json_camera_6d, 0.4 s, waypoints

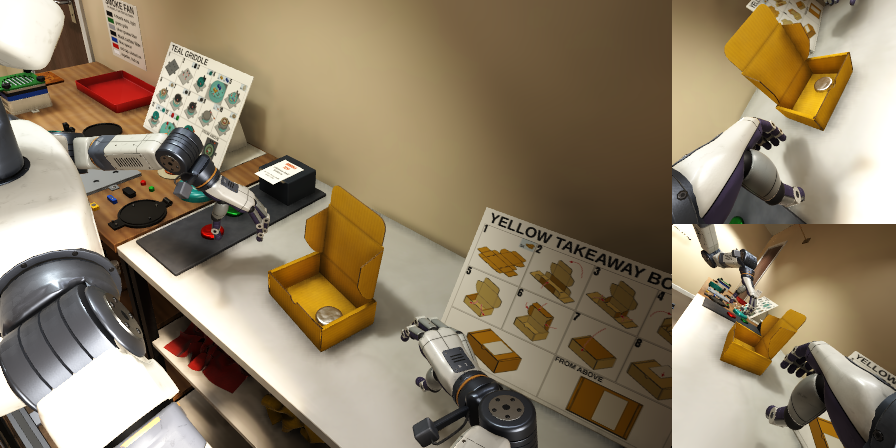R 133 226 829, -25 32 92, -23 -94 26, 60, tips 15 9 124, 21 84 125, 4 84 126, -13 85 122, -28 87 109. L -212 23 1079, -6 80 59, -99 0 -11, 75, tips 15 -2 125, 21 -92 125, 4 -92 125, -13 -92 122, -28 -94 108. Base. Camera 1575, 6 -81 -59
{"right": {"position": [0.133, 0.226, 0.829], "rotation": [-0.943, 0.141, -0.303, -0.225, -0.938, 0.263], "gripper": 0.060, "thumb": [0.015, 0.009, 0.124], "index": [0.021, 0.084, 0.125], "middle": [0.004, 0.084, 0.126], "ring": [-0.013, 0.085, 0.122], "little": [-0.028, 0.087, 0.109]}, "left": {"position": [-0.212, 0.023, 1.079], "rotation": [0.088, 0.594, -0.800, -0.994, 0.003, -0.107], "gripper": 0.075, "thumb": [0.015, -0.002, 0.125], "index": [0.021, -0.092, 0.125], "middle": [0.004, -0.092, 0.125], "ring": [-0.013, -0.092, 0.122], "little": [-0.028, -0.094, 0.108]}, "base": [0.000, 0.000, 0.000]}

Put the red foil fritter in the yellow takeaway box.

{"right": {"position": [0.133, 0.226, 0.829], "rotation": [-0.943, 0.141, -0.303, -0.225, -0.938, 0.264], "gripper": 0.060, "thumb": [0.015, 0.009, 0.124], "index": [0.021, 0.084, 0.125], "middle": [0.004, 0.083, 0.125], "ring": [-0.013, 0.084, 0.122], "little": [-0.028, 0.087, 0.109]}, "left": {"position": [-0.296, -0.038, 1.175], "rotation": [0.089, 0.593, -0.800, -0.994, 0.003, -0.108], "gripper": 0.075, "thumb": [0.015, -0.002, 0.125], "index": [0.021, -0.091, 0.125], "middle": [0.004, -0.091, 0.125], "ring": [-0.012, -0.093, 0.122], "little": [-0.027, -0.093, 0.107]}, "base": [0.000, 0.000, 0.000]}
